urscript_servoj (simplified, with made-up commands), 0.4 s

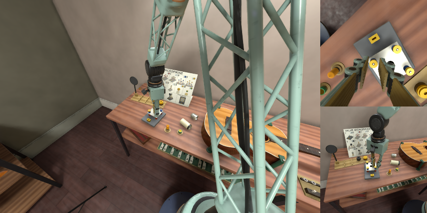R joints -18 27 121 0 32 -83, 624 188 90, 0 0 -100, 98 18 0, 27. Torso joints 17. Base. Head -5 42. Camera 64 203 653, 74 -6 -67, -8 -100 0
servoj([-0.3055, 0.4715, 2.1112, 0.0048, 0.5572, -1.4505])
rq_move(216)
set_torso([0.017])
set_base([0.000, 0.000, 0.0000])
set_head([-0.0800, 0.7327])

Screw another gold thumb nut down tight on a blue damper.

servoj([-0.3056, 0.4724, 2.1097, 0.0049, 0.5594, -2.1248])
set_base([0.000, 0.000, -0.0001])
